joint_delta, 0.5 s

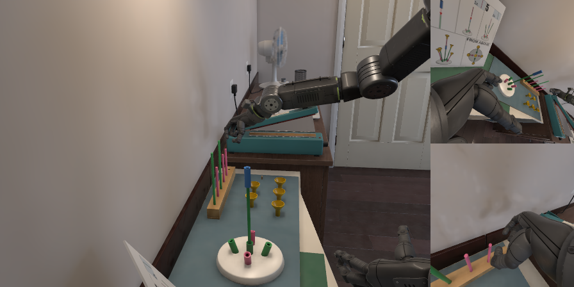R joints 4 45 8 63 29 -35 65, 489 -625 121, 47 17 -87, 34 -94 0, 17, tips 14 19 90, 14 60 92, 5 37 62, -8 34 55, -18 33 50. L joints -9 10 -4 106 71 -66 35, 397 49 191, -22 -96 -15, -88 13 45, 81, tips 13 10 103, 18 -89 104, 3 -90 105, -11 -90 102, -24 -88 86. Torso joints 891. Base. Camera 678 455 533, -12 -93 -36, -99 15 -5

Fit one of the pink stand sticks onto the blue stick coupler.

R573466462398485552470492t501507499i501492497m500500500r500500499l500500500 B500500500
